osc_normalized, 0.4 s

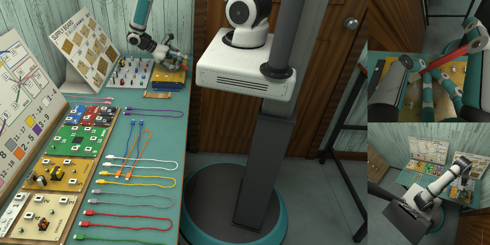R 385 -259 838, -72 -34 -60, 26 67 -69, 9, tips 0 -14 145, 89 -29 145, 5 10 145, -10 8 146, -89 -29 145. Base. Camera -31 914 1461, 24 -74 -62, -95 -32 1

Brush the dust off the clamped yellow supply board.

[-0.016, 0.050, -0.001, 0.000, 0.000, 0.000, 0.81, -0.006, 0.000, 0.000, 0.000, 0.000, 0.000, 0.006, 0.000, 0.000, 0.006, 0.000, 0.001, 0.000, 0.000, 0.000, 0.000, 0.000, 0.000]
